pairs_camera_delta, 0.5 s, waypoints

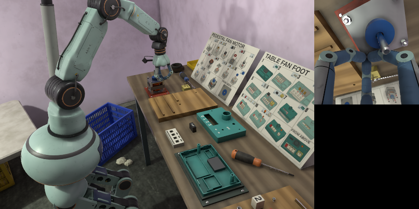R 32 -141 1334, 10 86 50, 61 -45 65, 5, tips 0 -10 134, 10 5 134, -9 5 134. Base. Camera 633, -9 -86 -50

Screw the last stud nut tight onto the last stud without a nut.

position x=+0 y=+1 z=+1 rotation rx=+4.3 ry=+38.9 rz=+22.5 grip=-5 thumb thumb_x=+0 thumb_y=+1 thumb_z=-1 index index_x=-1 index_y=-1 index_z=-1 middle middle_x=+2 middle_y=+0 middle_z=-1 | base forward=+0 left=+0 turn_left=+0.0
